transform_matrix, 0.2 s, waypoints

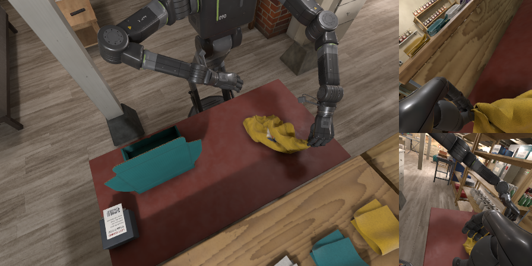R 291 -112 212, -18 36 -92, 46 85 24, 47, tips 16 16 124, 21 78 125, 4 78 126, -13 78 122, -28 80 109. L 672 88 104, 14 -10 -99, -81 56 -17, 0, tips 18 -38 125, 22 -53 126, 7 -50 127, -13 -47 121, -27 -49 110. Base. Camera 826 -492 932, -45 17 -88, 44 90 -5
right matrix: -0.866 0.465 -0.184 0.291 0.382 0.853 0.357 -0.112 0.323 0.238 -0.916 0.212; gripper: 0.047; thumb: 0.016 0.016 0.124; index: 0.021 0.078 0.125; middle: 0.004 0.078 0.126; ring: -0.013 0.078 0.122; little: -0.028 0.080 0.109
left matrix: -0.569 -0.810 0.141 0.672 -0.822 0.560 -0.098 0.088 0.000 -0.172 -0.985 0.104; gripper: 0.000; thumb: 0.018 -0.038 0.125; index: 0.022 -0.053 0.126; middle: 0.007 -0.050 0.127; ring: -0.013 -0.047 0.121; little: -0.027 -0.049 0.110
base: 0.000 0.000 0.000

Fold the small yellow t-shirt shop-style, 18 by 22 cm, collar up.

right matrix: -0.859 0.408 -0.310 0.268 0.372 0.913 0.169 -0.110 0.352 0.030 -0.935 0.181; thumb: 0.015 0.016 0.124; ring: -0.013 0.078 0.121; little: -0.027 0.080 0.109
left matrix: -0.568 -0.811 0.141 0.672 -0.823 0.560 -0.097 0.089 -0.001 -0.171 -0.985 0.104; thumb: 0.020 -0.077 0.105; index: 0.019 -0.029 0.115; middle: 0.005 -0.037 0.120; ring: -0.013 -0.048 0.121; little: -0.027 -0.050 0.109
